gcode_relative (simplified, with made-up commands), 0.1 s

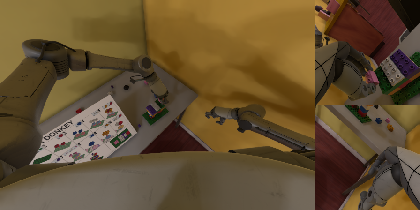R 376 -383 21, 0 0 -100, 65 76 0, 25, tips 15 22 123, 17 80 124, 7 47 80, -11 43 71. L 485 -53 140, 13 -18 -97, 83 56 0, 25, tips 15 -31 133, 26 -72 135, 7 -72 135, -11 -47 60. Base. Camera 121 -7 712, 49 -3 -87, -7 -100 0

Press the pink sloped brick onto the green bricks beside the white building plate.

T1 G91 G1 X0.0 Y0.0 Z0.0 A0.0 B0.0 C0.0 S25.6
T2 G91 G1 X0.2 Y0.7 Z0.1 A0.0 B0.0 C0.0 S10.4
